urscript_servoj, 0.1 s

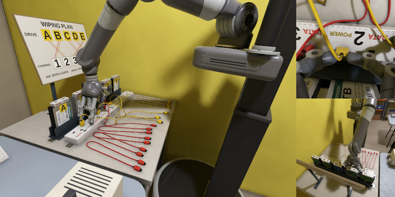R joints -52 72 -27 78 -132 -49 96, 569 328 62, -3 -8 -100, -35 94 -7, 15, tips 0 -26 160, 30 94 176, 0 12 161, -30 95 176. Torso joints 863. Base. Camera -53 755 454, 52 -76 -39, -80 -59 8
servoj([-0.9041, 1.2640, -0.4683, 1.3637, -2.2961, -0.8525, 1.6686])
rq_move(230)
set_thumb([0.000, -0.026, 0.160])
set_index([0.030, 0.094, 0.176])
set_middle([0.000, 0.012, 0.161])
set_ring([-0.030, 0.095, 0.176])
set_torso([0.863])
set_base([0.000, 0.000, 0.0000])

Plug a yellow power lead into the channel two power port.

servoj([-0.9036, 1.2645, -0.4600, 1.3588, -2.2894, -0.8531, 1.6676])
rq_move(255)
set_thumb([0.000, -0.017, 0.156])
set_index([0.030, 0.119, 0.161])
set_middle([0.000, 0.013, 0.157])
set_ring([-0.030, 0.116, 0.164])
set_base([0.000, 0.000, -0.0004])
